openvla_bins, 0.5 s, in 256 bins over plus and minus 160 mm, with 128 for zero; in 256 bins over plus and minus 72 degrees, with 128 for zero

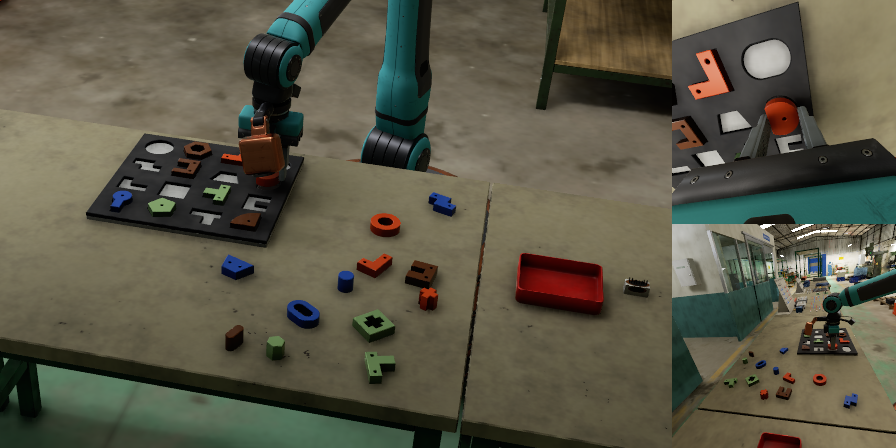R -124 -98 1956, -6 83 55, 98 16 -13, 39. Camera 1040, 6 -83 -55

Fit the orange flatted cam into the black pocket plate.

127 136 133 128 128 128 67
